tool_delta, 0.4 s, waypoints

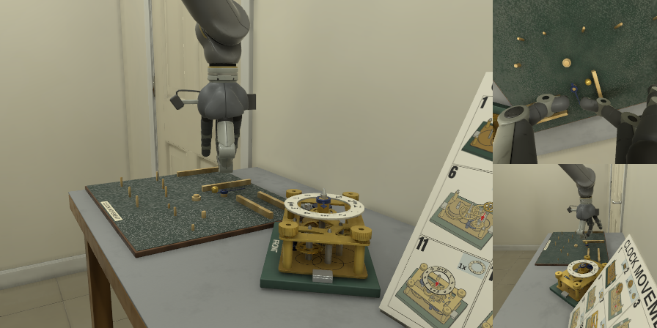R -45 199 821, 0 100 0, -14 0 99, 17, tips 0 -22 158, 30 124 157, 0 19 160, -30 125 157. Base. Camera 267, 0 22 97, 100 -1 0

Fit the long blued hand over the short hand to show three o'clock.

R499499545501500500499t500500500i500500501m500500500r500499500 B500500500
